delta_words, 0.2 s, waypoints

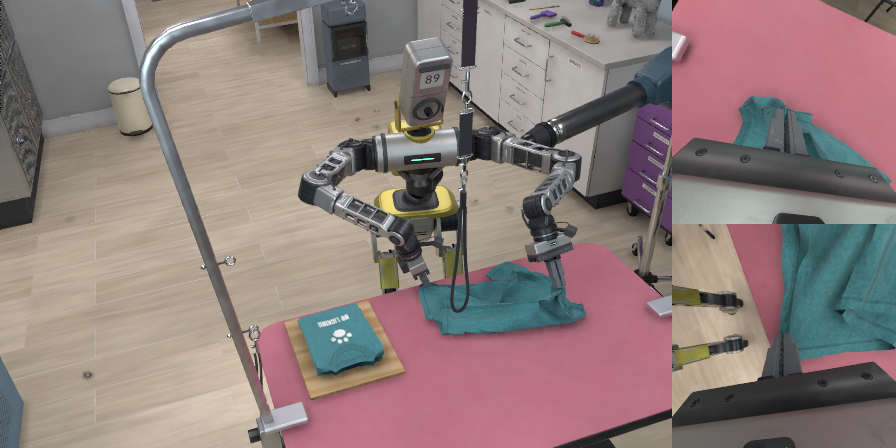R 163 1265 1497, 34 94 6, 18 0 -98, 2. L 495 1166 1347, 23 83 -51, -91 0 -42, 4. Base. Camera 2189, -4 57 82, 100 8 0

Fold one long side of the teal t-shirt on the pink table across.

R right 0 tipaway 0 close 1 L left 3 down 3 away 9 tipnear 1 cw 1 tipright 1 close 1 B500500500
